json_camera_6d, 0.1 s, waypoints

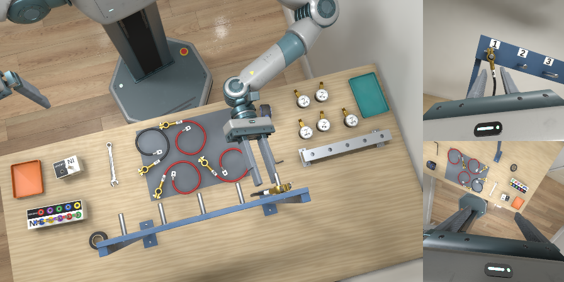R -406 -47 689, 0 18 98, -86 50 -9, 128. L 138 97 850, 27 90 -34, -89 9 -45, 39. Base. Camera 2051, 0 -19 -98
{"right": {"position": [-0.406, -0.047, 0.689], "rotation": [0.504, 0.849, -0.160, -0.864, 0.495, -0.092], "gripper": 0.128}, "left": {"position": [0.138, 0.097, 0.850], "rotation": [0.371, -0.422, -0.827, -0.890, 0.093, -0.447], "gripper": 0.039}, "base": [0.000, 0.000, 0.000]}

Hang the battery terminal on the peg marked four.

{"right": {"position": [-0.406, -0.047, 0.689], "rotation": [0.504, 0.849, -0.161, -0.864, 0.495, -0.092], "gripper": 0.128}, "left": {"position": [0.145, 0.124, 0.844], "rotation": [0.369, -0.421, -0.828, -0.891, 0.095, -0.445], "gripper": 0.039}, "base": [0.000, 0.000, 0.000]}
